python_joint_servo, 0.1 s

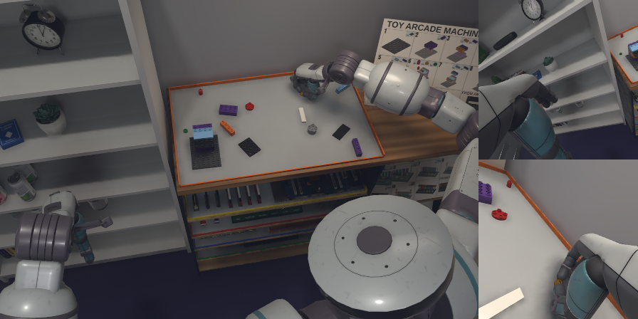R joints 120 64 -81 97 71 -55 25, 858 -372 7, 7 1 -100, 98 21 7, 0, tips 24 43 133, 27 73 135, 9 55 82. L joints 52 92 22 120 91 -90 31, 561 473 274, 0 0 -100, -100 0 0, 119, tips 21 14 152, 30 -130 154, 6 -130 154. Torso joints 268. Camera 28 340 1183, 49 -26 -83, -47 -88 0
right.servo_j([2.086, 1.115, -1.412, 1.685, 1.239, -0.958, 0.439])
right.gripper.move(0.000)
right.move_thumb(0.024, 0.043, 0.133)
right.move_index(0.027, 0.073, 0.135)
right.move_middle(0.009, 0.055, 0.082)
left.servo_j([0.906, 1.597, 0.388, 2.099, 1.596, -1.564, 0.539])
left.gripper.move(0.119)
left.move_thumb(0.021, 0.014, 0.152)
left.move_index(0.030, -0.130, 0.154)
left.move_middle(0.006, -0.130, 0.154)
torso.move(0.268)

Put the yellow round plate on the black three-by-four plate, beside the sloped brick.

right.servo_j([2.094, 1.115, -1.405, 1.686, 1.245, -0.972, 0.435])
right.move_thumb(0.024, 0.045, 0.131)
right.move_index(0.027, 0.069, 0.134)
right.move_middle(0.009, 0.055, 0.081)
left.servo_j([0.906, 1.597, 0.388, 2.099, 1.596, -1.565, 0.539])
